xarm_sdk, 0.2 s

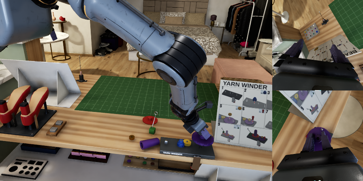R 381 -611 96, 48 -43 -77, -66 -75 0, 27. L 532 336 411, 51 24 -83, -34 -83 -45, 94. Base. Camera -446 -650 661, 83 36 -43, 41 -91 2
right.set_servo_cartesian([381.3, -610.6, 96.0, -179.9, -39.9, -41.7])
right.set_gripper_position(242)
left.set_servo_cartesian([532.4, 335.6, 410.7, -151.5, -20.2, -32.8])
left.set_gripper_position(850)
base.move(0.0, 0.0, 0.0)

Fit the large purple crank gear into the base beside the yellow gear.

right.set_servo_cartesian([381.5, -609.6, 95.0, -179.9, -39.9, -41.7])
right.set_gripper_position(8)
left.set_servo_cartesian([532.4, 335.5, 410.7, -151.5, -20.1, -32.9])
